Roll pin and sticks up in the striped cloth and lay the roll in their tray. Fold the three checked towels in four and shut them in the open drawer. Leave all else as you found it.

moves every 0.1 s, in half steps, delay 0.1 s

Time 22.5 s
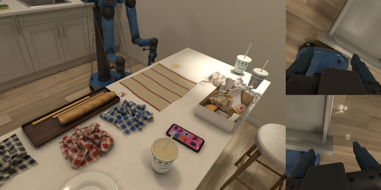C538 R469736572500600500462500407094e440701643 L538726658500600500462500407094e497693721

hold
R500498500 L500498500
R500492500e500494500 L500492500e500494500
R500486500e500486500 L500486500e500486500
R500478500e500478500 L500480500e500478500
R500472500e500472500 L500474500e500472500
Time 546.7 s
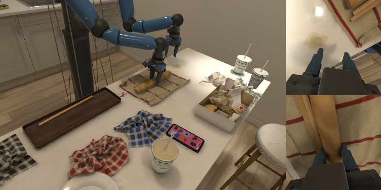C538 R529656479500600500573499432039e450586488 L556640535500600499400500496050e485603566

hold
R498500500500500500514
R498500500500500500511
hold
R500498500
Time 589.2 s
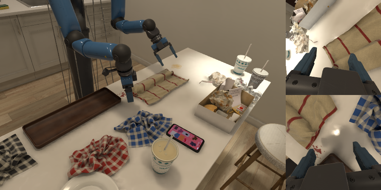C538 R494642429518597515523511403094e422598470 L547627492561566457424565492080e462605579

R490502493501478490500 L473490481496516470500
R490502493501476490500 L473492479496516472514
R490502493501476490500 L475494479498514470500
R490502493501478490500 L475496481498510470500
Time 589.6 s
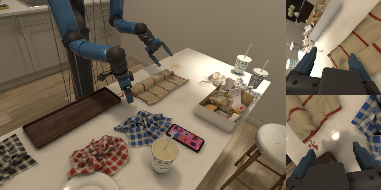C538 R492643427522596519538509408094e420598470 L542625488568553449438578498080e460605585

R490504495501478490500 L477500481500506470500
R490504493499476490500 L479504481502504468500
R490504493499476490500 L479508481502504468500
R490504493501478490500 L479512483502504468500
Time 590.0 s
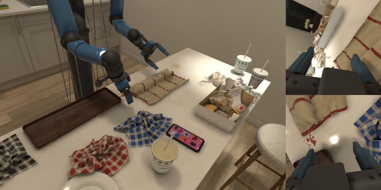C538 R489644426526594524555506417094e419598469 L537625484576536446459591502094e460604589

R490506495501478490500 L479514481502504466500
R490506493501478490500 L479516481502504468500
R492504494501482490500 L483514485503502474500
R494504496500486494500 L487508489501502482500
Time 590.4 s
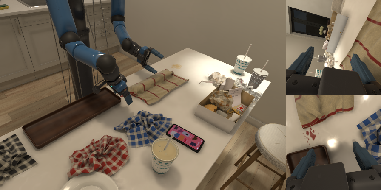C538 R487645424529591530570501429094e418598466 L532629479581515444485599505094e463604587

L494504492501502490500
hold
hold
hold
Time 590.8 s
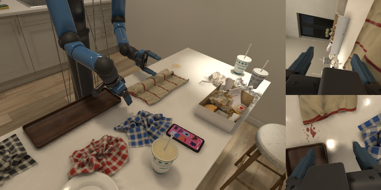C538 R486646424529591531573500432094e418598466 L531630478582510443491599506094e464605586

hold
L500502502
L500504502
L498508500
L498512500
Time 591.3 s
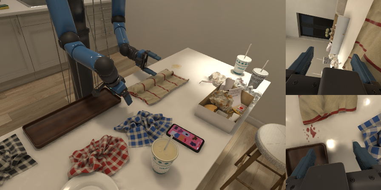C538 R486646424529591531573500432094e418598466 L531630478582510443491599506094e464605586

L500512502
L500510502
L500510500
L498508500
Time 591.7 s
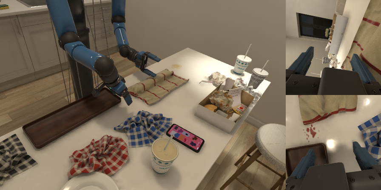C538 R486645424529591531573500432094e418598466 L530633478582510443491599506094e464605586

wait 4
L500500500
hold
L500502500
L502500500
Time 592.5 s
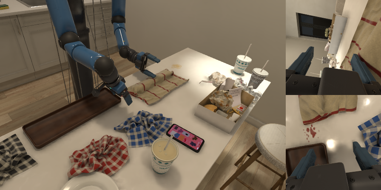C538 R486646424529591531573500432094e418598466 L530634478582511443491599506094e464605586

L504500498
L506500496
L506500494
L506500494
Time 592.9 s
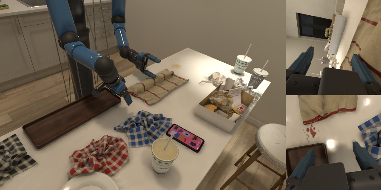C538 R486645424529591531573500432094e418598466 L531634477582510443491599506094e464605585

L506500496
L506500496
L506500494
L506500494
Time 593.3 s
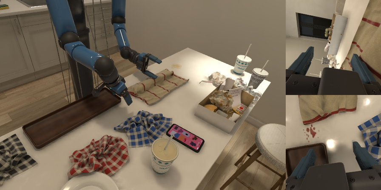C538 R486646424529591531573500432094e418598466 L532634476582511443491599506094e464605583

L506500496
L506498496
L506498496
L506500496
